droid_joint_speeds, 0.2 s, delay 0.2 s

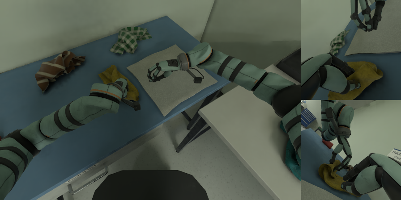R joints 67 42 -60 76 -52 65 75, 518 -10 866, -11 60 -79, -13 78 61, 3, tips 13 31 104, 17 46 106, 3 48 105. L joints 42 34 -43 128 50 -121 103, 469 100 834, 14 -1 -99, -99 1 -14, 5, tips 14 -32 105, 18 -50 106, 2 -51 104. Torso joints 190. Base. Head 0 48. Camera 170 0 1292, 51 0 -86, 0 -100 0

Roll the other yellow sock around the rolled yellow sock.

[0.00, 0.00, 0.00, 0.00, 0.00, 0.00, 0.00, 0.95, 0.000, 0.000, 0.000, 0.000, 0.000, 0.000, 0.000, 0.000, 0.000, 0.18, -0.31, 0.32, -0.31, 1.05, -0.98, 0.66, 1.00, 0.000, 0.000, 0.000, 0.000, 0.000, 0.000, 0.000, 0.000, 0.000, -0.001, 0.000, 0.000, 0.00, 0.00, 0.00]
